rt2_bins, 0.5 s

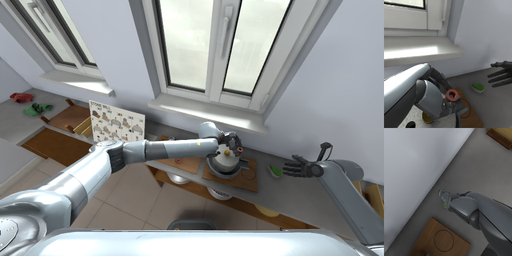R 406 -455 180, 50 64 -58, 1 -68 -73, 9, tips 71 87 86, 30 109 119, 6 116 126, -18 110 120. L 451 -227 229, -42 -55 -72, -88 44 18, 10, tips 17 -29 124, 25 -64 124, 6 -45 63, -14 -43 56. Base. Head 0 50. Camera 127 0 784, 64 0 -77, 0 -100 0

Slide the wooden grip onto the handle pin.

0 128 128 128 128 128 128 230 128 128 128 128 128 128 128 128 128 128 128 128 128 128 111 128 128 128 255 128 128 128 128 128 128 128 128 128 128 128 128 128 128 128 128 128
